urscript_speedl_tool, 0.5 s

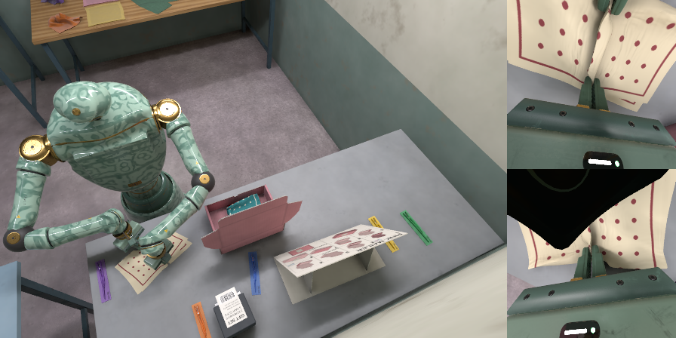R -449 1223 407, 33 93 -18, -49 1 -87, 5. L -351 1225 355, -2 100 0, 49 1 87, 3. Base. Camera 2039, 1 84 55, 100 -1 0

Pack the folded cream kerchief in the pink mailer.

speedl(in_tool([0.011, 0.000, -0.029, 0.00, 0.00, 0.00]), a=5) # right
rq_move(255) # right
speedl(in_tool([0.001, 0.001, -0.030, 0.00, 0.00, 0.00]), a=5) # left
rq_move(255) # left
set_base([0.000, 0.000, 0.000])
